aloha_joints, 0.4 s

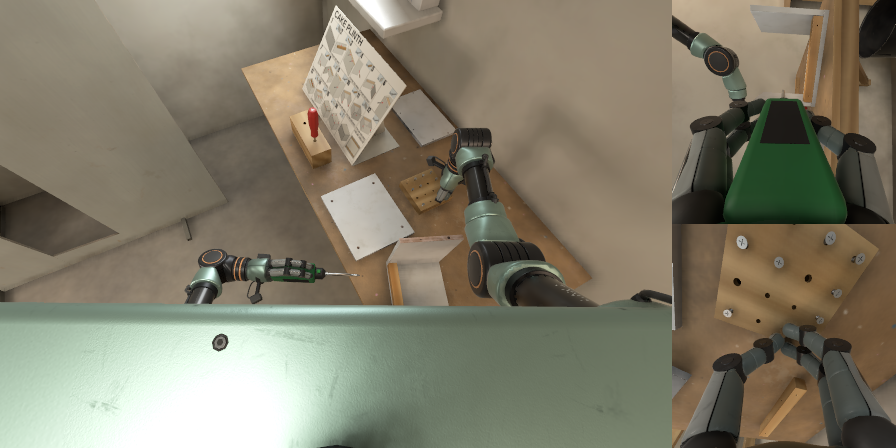R joints 27 8 59 3 -87 33, 557 -323 47, 0 -7 -100, 81 -59 4, 0, tips 0 -8 145, 12 7 147, -12 3 146. L joints -10 9 71 96 -96 -119, 296 73 100, -7 -100 0, 0 0 -100, 35, tips 0 26 144, 12 -27 146, -12 -26 146. Torso joints 806. Base. Camera 114 0 786, 42 0 -91, 1 -100 0
[-0.166, 0.152, 1.236, 1.680, -1.678, -2.071, 0.28, 0.000, 0.026, 0.144, 0.012, -0.027, 0.146, -0.012, -0.026, 0.146, 0.480, 0.134, 1.036, 0.047, -1.516, 0.571, 0.00, 0.000, -0.008, 0.145, 0.012, 0.007, 0.147, -0.012, 0.003, 0.146, 0.806, 0.000, 0.000, 0.000]

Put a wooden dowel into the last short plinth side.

[-0.168, 0.153, 1.241, 1.679, -1.676, -2.069, 0.16, 0.000, -0.016, 0.120, 0.012, 0.006, 0.132, -0.012, 0.008, 0.131, 0.473, 0.139, 1.101, 0.052, -1.573, 0.572, 0.00, 0.000, -0.004, 0.143, 0.012, 0.001, 0.145, -0.012, 0.003, 0.145, 0.807, 0.000, 0.000, 0.000]
